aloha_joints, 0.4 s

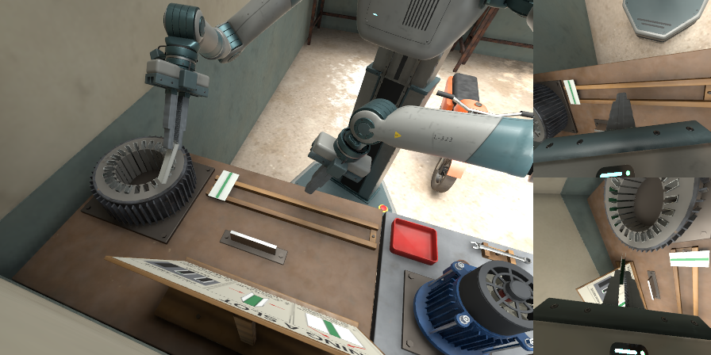R joints 41 32 -28 107 47 -81 -50, 730 -196 239, 58 36 -73, -81 14 -58, 11. L joints 83 34 -110 119 64 -55 116, 517 60 106, 13 -30 -95, -38 86 -32, 0. Torso joints 785. Base. Camera 919 258 670, -48 -42 -77, -68 73 2
[1.456, 0.594, -1.923, 2.069, 1.125, -0.952, 2.024, 0.00, 0.713, 0.560, -0.484, 1.859, 0.825, -1.407, -0.879, 0.08, 0.785, 0.000, 0.000, 0.000]

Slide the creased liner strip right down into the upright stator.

[1.456, 0.595, -1.923, 2.070, 1.124, -0.953, 2.024, 0.00, 0.849, 0.509, -0.336, 1.361, 1.083, -1.455, -0.782, 0.08, 0.785, 0.000, 0.000, 0.000]
